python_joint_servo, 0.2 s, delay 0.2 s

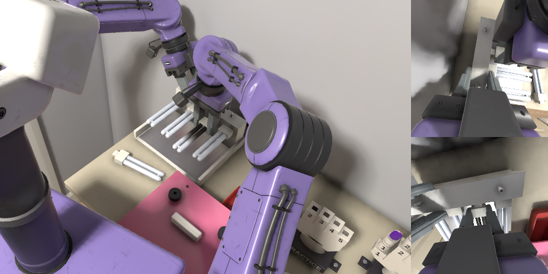R joints 135 -1 40 77 -6 -79 78, 532 -12 69, 1 0 -100, -22 -98 0, 31. L joints 118 18 50 62 7 -83 -58, 597 46 92, -12 -56 -82, -98 22 0, 38. Torso joints 579. Base. Camera -64 -229 749, 62 22 -75, 45 -89 11
right.servo_j([2.354, -0.026, 0.692, 1.349, -0.105, -1.380, 1.361])
right.gripper.move(0.031)
left.servo_j([2.056, 0.312, 0.876, 1.088, 0.129, -1.448, -1.005])
left.gripper.move(0.038)
torso.move(0.579)
base.move(0.000, 0.000, 0.000)

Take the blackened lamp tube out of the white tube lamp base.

right.servo_j([2.381, -0.023, 0.697, 1.396, -0.103, -1.360, 1.371])
right.gripper.move(0.015)
left.servo_j([2.041, 0.305, 0.874, 1.079, 0.126, -1.442, -1.012])
left.gripper.move(0.025)
